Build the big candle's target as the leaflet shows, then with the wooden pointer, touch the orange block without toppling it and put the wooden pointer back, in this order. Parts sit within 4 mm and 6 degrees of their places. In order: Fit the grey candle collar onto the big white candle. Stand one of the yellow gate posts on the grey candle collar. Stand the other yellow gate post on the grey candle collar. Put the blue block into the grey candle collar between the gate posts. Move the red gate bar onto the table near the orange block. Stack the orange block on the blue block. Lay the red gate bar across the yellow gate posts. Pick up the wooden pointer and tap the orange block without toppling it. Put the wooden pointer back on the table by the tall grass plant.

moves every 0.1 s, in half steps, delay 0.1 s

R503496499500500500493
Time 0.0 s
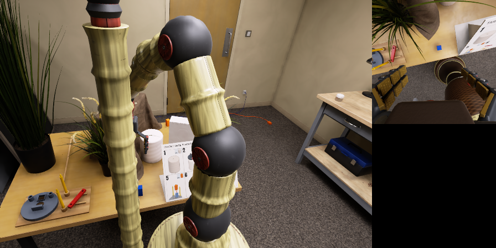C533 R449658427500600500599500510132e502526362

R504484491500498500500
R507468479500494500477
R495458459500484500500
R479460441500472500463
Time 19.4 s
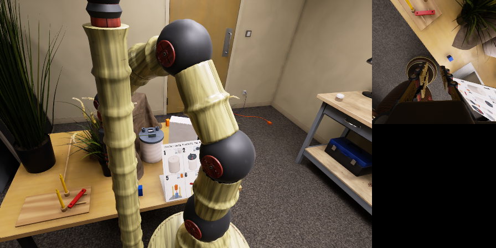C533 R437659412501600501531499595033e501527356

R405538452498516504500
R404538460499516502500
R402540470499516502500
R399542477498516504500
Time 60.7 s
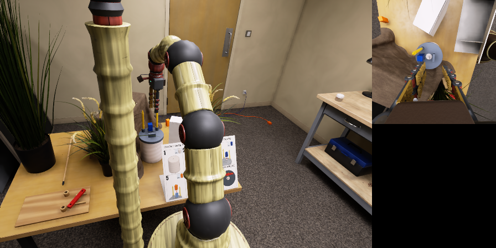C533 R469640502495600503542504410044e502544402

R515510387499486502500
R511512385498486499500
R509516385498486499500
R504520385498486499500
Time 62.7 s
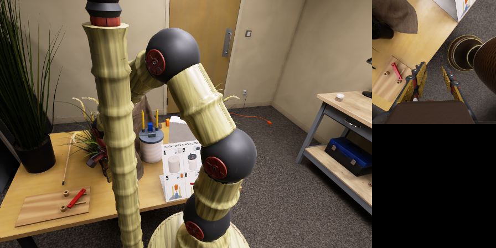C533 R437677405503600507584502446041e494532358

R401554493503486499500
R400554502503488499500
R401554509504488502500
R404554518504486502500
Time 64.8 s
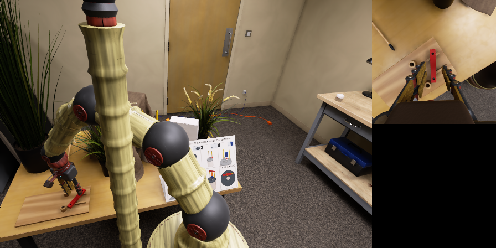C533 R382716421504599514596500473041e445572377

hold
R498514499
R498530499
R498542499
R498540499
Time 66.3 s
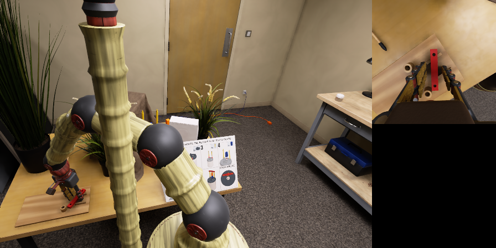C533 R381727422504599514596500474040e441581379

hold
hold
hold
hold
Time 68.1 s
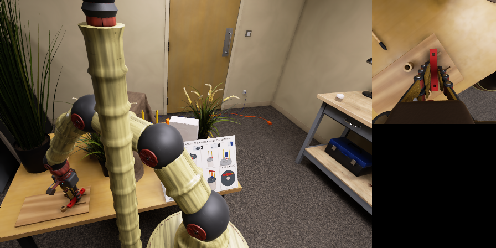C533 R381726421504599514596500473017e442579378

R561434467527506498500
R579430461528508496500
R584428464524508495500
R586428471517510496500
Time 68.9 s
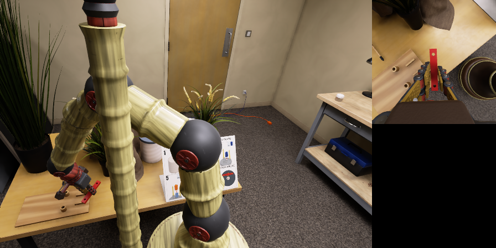C533 R409700410508593536593506464017e464553360

R586418501487512499500
R582416510482512501500
R577414517482512501500
R574412524481512503500
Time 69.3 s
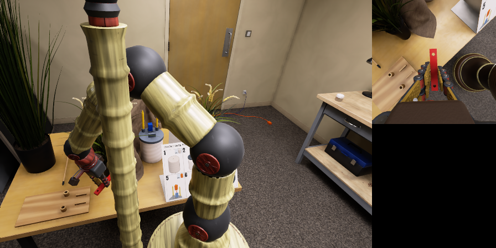C533 R426683410509595529590505457017e482539358

R569412531481512503500
R564416538484512502500
R557422539487510501500
R544438534492506499500
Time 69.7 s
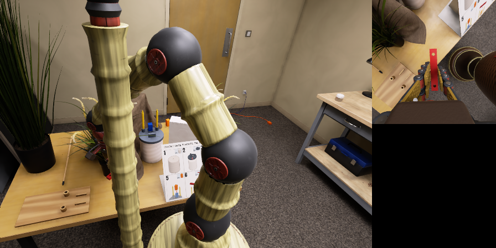C533 R440667416507598516586502449017e498530356

R531456524496504498500
R516476513
hold
hold
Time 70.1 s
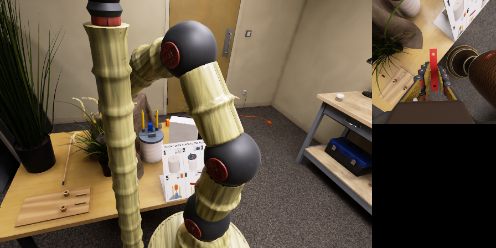C533 R447657421507599512585500447017e504527355

hold
hold
B499498502
B498495504
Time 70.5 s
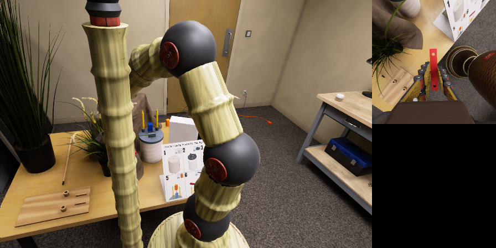C533 R447657421508599512585500447017e504527355

B497492508
B496488511
B495484515
R503496497 B493480518
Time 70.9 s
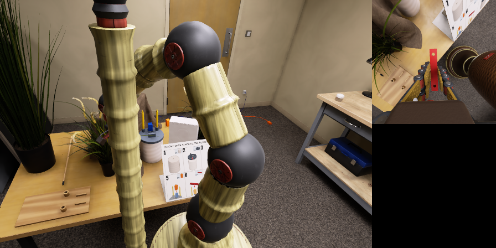C533 R448657419507599512586500448017e507527353

B492477521
B491473524
B490469527
B489466530
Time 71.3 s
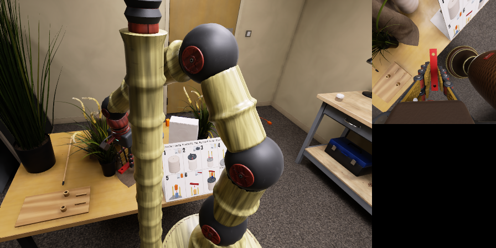C533 R453657412507599512588500453017e515527350

B488463534
B487460537
B487457539
B486454541
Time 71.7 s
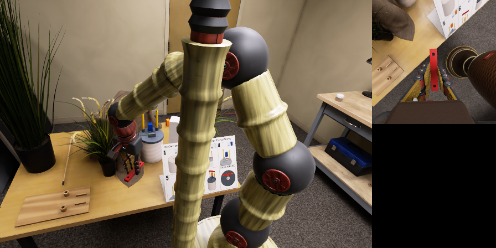C533 R461657402506599513592500462017e528527346

B485450544
B484448547
B483446549
B482443551
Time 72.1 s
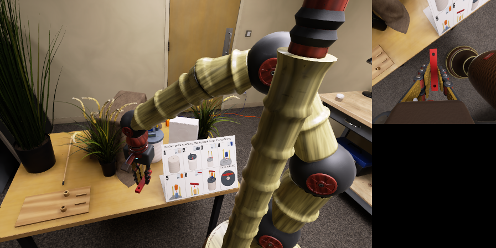C533 R473657390504599514597500474017e547527343

B482440553
B482439555
B481437556
B480435558
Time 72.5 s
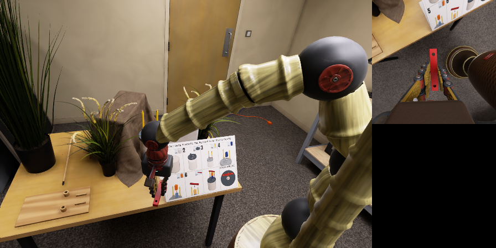C533 R489657378502599514599500489017e569527343

B480433559
B480432561
B480431562
B480430562
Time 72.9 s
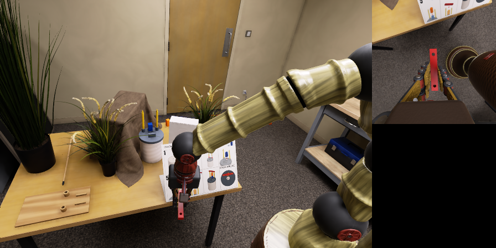C533 R510657367499599514600500506017e594527346

B480429563
B479429564
B479429564
B479428564
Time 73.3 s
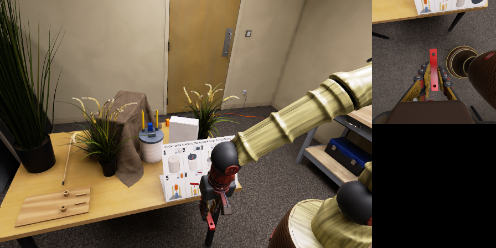C533 R533657359497599514597500524017e620527354

B479428564
B479429564
B479429563
B480429563
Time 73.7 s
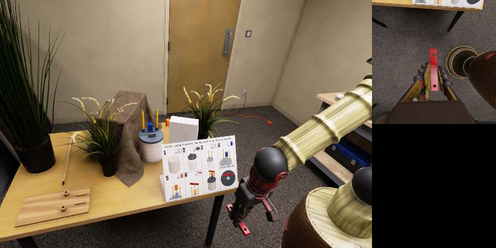C533 R558657356494599513591500541017e644527366

B480430562
B480432561
B480433560
B481434559
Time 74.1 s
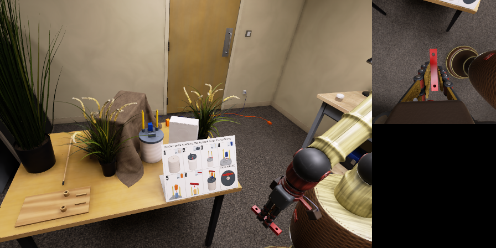C533 R582657357492599512582500557017e665527383

B481436557
B481438556
B482440554
B482442552
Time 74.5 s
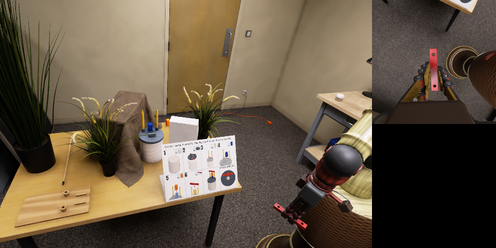C533 R604657362490599510572500569017e682527401

B483444550
B484446548
B485449545
B485452543
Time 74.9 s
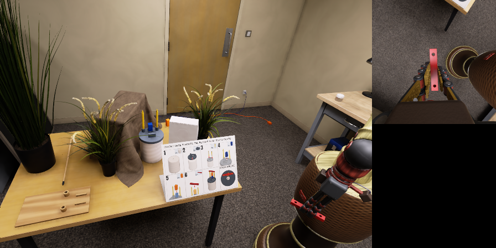C533 R622657369489599509561500579017e693527420

B486455541
B486458538
B487461535
B489464532
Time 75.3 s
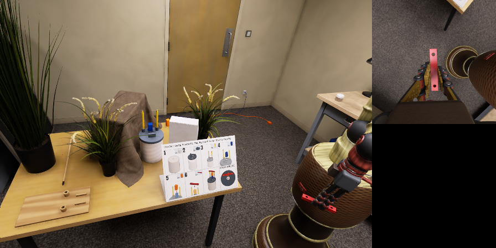C533 R636657377488599507551500586017e701527435

B490468529
B490471526
B491475523
B493478519
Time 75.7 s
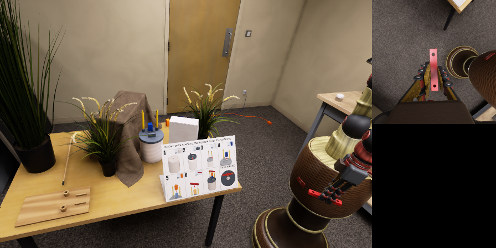C533 R646657384487599506544500590017e705527447

B494482516
B495486513
B496489510
B498493506
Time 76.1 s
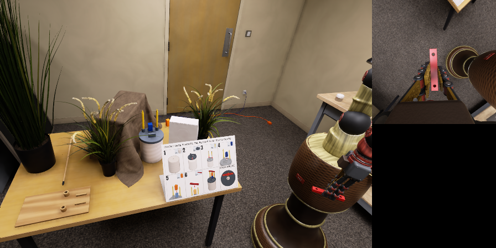C533 R651657388487599506539500592017e707527455

B499497503
B500498502
B499496502
B498494503
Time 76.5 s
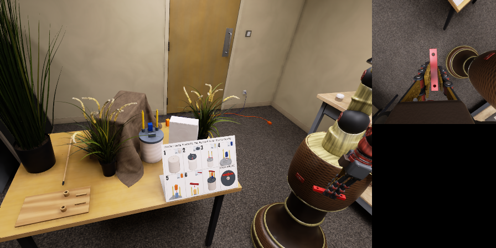C533 R652657389487599506538500592017e708527456

B497491504
B496487506
B495483508
B494480510
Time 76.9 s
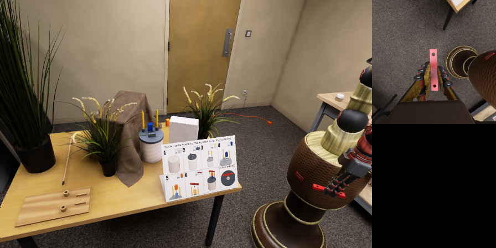C533 R654657392487599505537500593017e708527461

B493478511
B492475512
B491471514
B490468516
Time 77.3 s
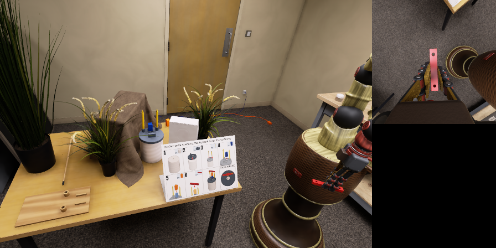C533 R656657399487599505534500594017e709527469

B489466517
B488463518
B488460520
B487457521
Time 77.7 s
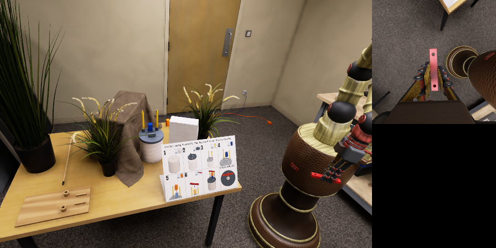C533 R661657411487599504530500596017e710527483

B486455522
B486452523
B485450524
B484447526
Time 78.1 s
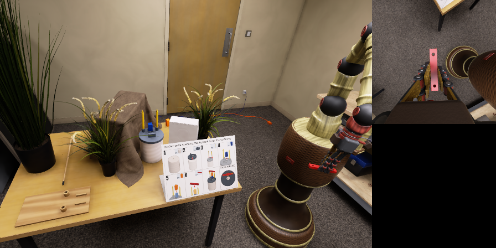C533 R665657426486599504524500597017e710527501

B484445527
B484443528
B483442528
B482440529
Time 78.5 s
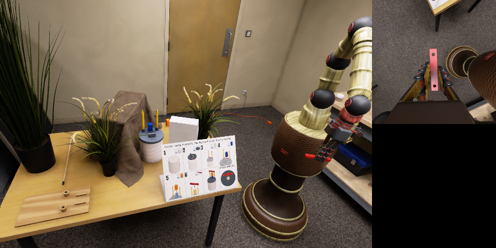C533 R670657444486599502516500599017e708527523

B481438530
B481436531
B481434532
B481433533
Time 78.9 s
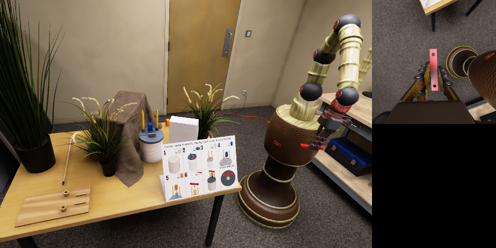C533 R673657466486599501507500600017e705527547

B480432534
B480431534
B479430534
B479429534
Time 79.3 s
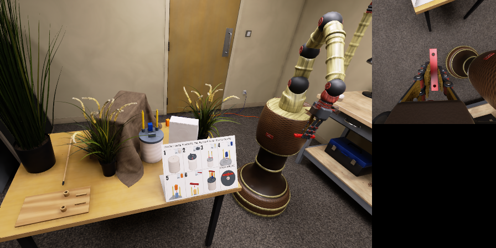C533 R674657489486599500498500600017e698527573

B479428535
B480428535
B479428535
B479427535
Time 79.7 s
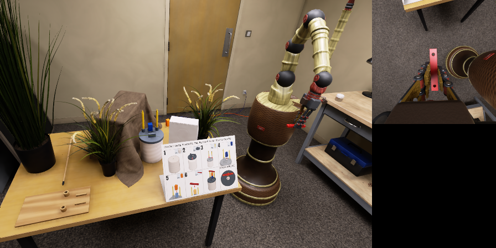C533 R673657515486599498488500599017e688527600

B479427536
B479427536
B479428535
B479428535
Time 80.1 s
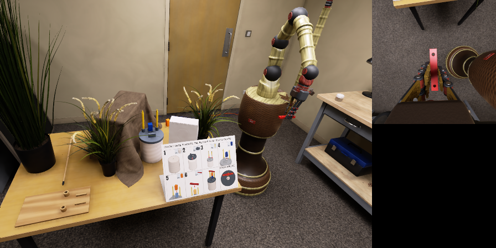C533 R669657540486599497478500598017e676527627

B479428535
B479429535
B480430534
B480430533
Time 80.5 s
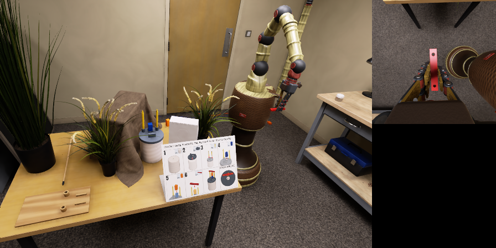C533 R663657564486599496468500595017e661527652

B480431533
B480433533
B481435532
B481436531
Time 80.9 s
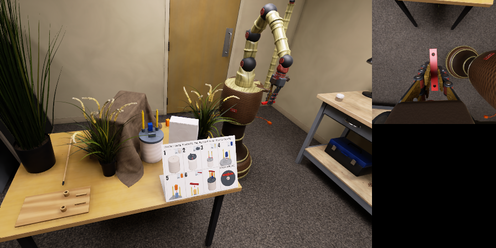C533 R655657587487599494459500591017e645527674

B482437531
B482439530
B483441529
B483443528
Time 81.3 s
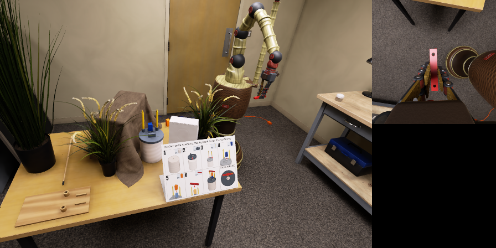C533 R646657607487599493451500587017e628527692

B483444527
B484447526
B485449525
B486452523
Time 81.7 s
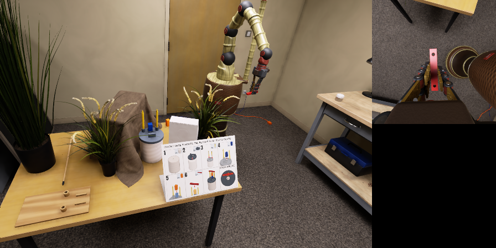C533 R637657622488599492445500584017e611527708

B486454522
B487457521
B488459520
B488462519
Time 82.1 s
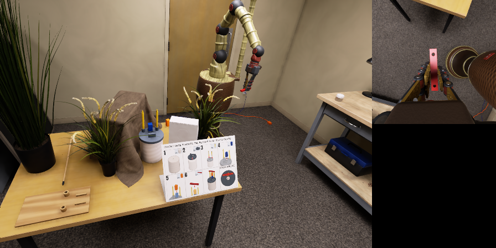C533 R627657638489599492439500579017e597527719

B489465517
B490468516
B491470514
B492473513
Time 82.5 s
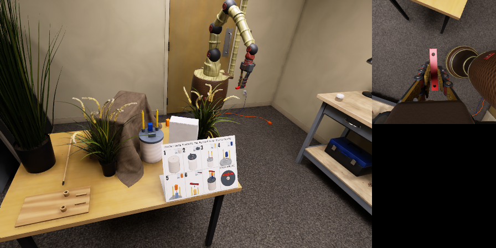C533 R619657648489599491435500576017e585527728

B493477511
B494480510
B494483508
B495486507
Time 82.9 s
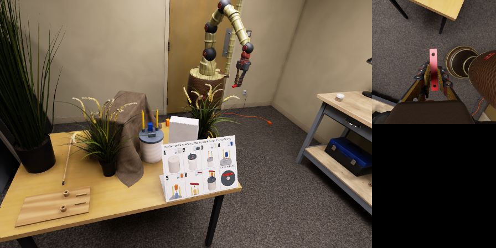C533 R614657654490599491433500574017e577527733

B496489505
B498492504
hold
B500498501
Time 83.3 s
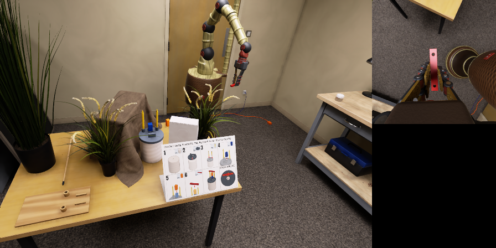C533 R611657658490599490432500573017e573527736

B503495500
B507489500
B512483500
B516477500
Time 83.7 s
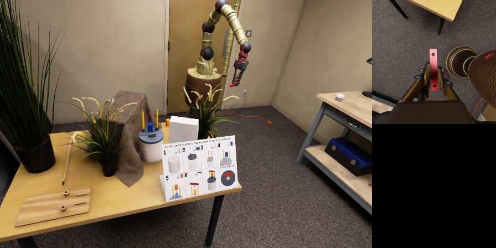C533 R609657657489599490431500573017e570527735

B520470499
B524464499
B528459499
B531454499
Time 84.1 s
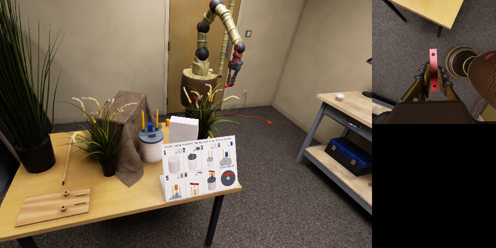C533 R596657651490599490432500573017e557527729

B533449499
B536446499
B539443499
B540440499
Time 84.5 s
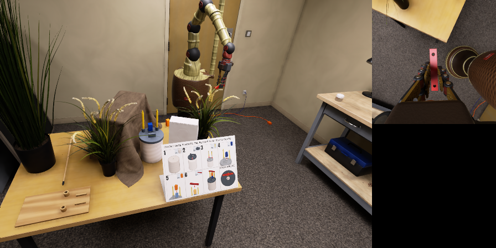C533 R573657640490599490432500573017e535527719

B541438499
B542437499
B542437499
B542437499
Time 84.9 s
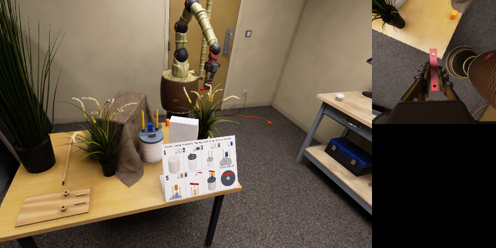C533 R546657627490599490432500573017e508527706

B542438499
B540440499
B538442499
B536445499
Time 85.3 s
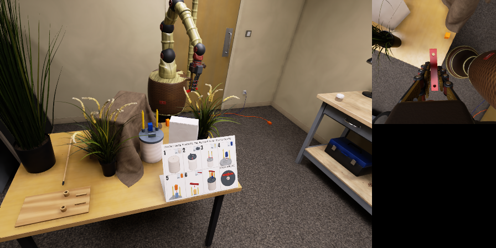C533 R518657614490599491432500574017e480527693

B534449499
B531454499
B528459499
B524464499
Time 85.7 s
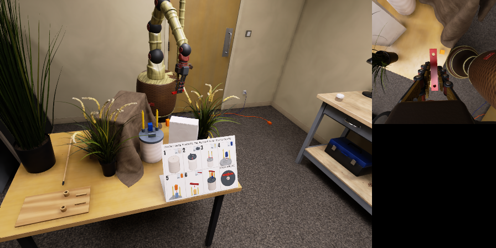C533 R494657603490599491432500574017e457527682

B520469499
B516475500
B512482500
B508489500
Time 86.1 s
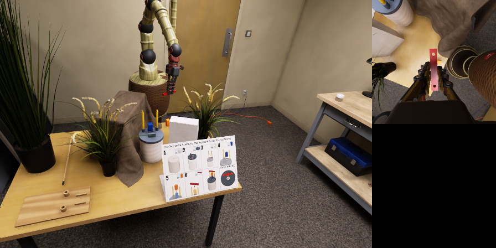C533 R479657596490599491433500574017e442527675

hold
hold
hold
hold
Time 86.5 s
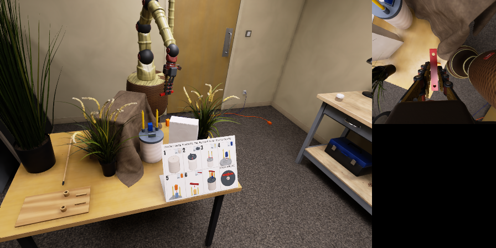C533 R477657595490599491433500574017e439527674

hold
R493516491500502498500
R490540483498506498500
R487570474499510496500
